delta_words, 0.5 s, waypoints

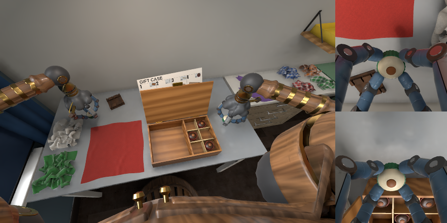R 354 664 402, 4 100 1, -56 4 -83, 44, tips 0 -30 179, 31 0 178, 0 33 179, -33 0 179. L -458 653 431, -1 100 1, -56 0 -83, 45, tips 0 32 179, 32 0 179, 0 -32 179, -32 0 178. Base. Camera 810, 0 83 56, 100 0 0

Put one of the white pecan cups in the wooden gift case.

R left 108 down 6 near 59 tipaway 0 close 15t500509496i489499496m500487495r512500494 L right 164 up 1 near 112 tipaway 0 close 15t500492496i489501495m500512495r511500496 B500500500
